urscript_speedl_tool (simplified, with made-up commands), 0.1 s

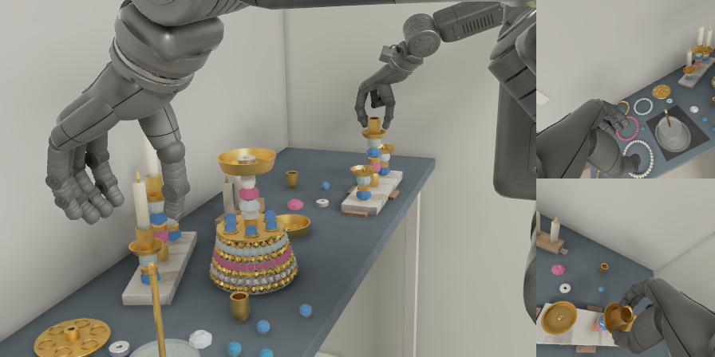R 228 343 1390, 1 100 0, -72 1 70, 35, tips 15 21 124, 24 71 125, 6 72 125, -10 41 61, -22 40 55. L -118 181 500, 8 98 18, 91 1 -41, 47, tips 15 -16 124, 21 -78 126, 4 -78 125, -12 -78 122, -27 -80 109. Base. Camera 518, -2 32 95, 100 5 0

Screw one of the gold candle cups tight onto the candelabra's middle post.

right: speedl(in_tool([-0.002, -0.003, -0.001, -0.02, 0.00, -1.13]), a=5)
right: rq_move(160)
right: set_thumb([0.000, 0.000, 0.000])
right: set_index([0.000, 0.000, 0.000])
right: set_middle([0.000, 0.000, 0.000])
right: set_ring([0.006, -0.020, 0.028])
right: set_little([0.000, 0.000, 0.000])
left: speedl(in_tool([-0.001, -0.004, 0.001, 0.00, 0.00, 0.00]), a=5)
left: rq_move(128)
left: set_thumb([0.000, 0.000, 0.000])
left: set_index([0.000, 0.000, 0.000])
left: set_middle([0.000, 0.000, 0.000])
left: set_ring([0.000, 0.000, 0.000])
left: set_little([0.000, 0.000, 0.000])
set_base([0.000, 0.000, 0.00])
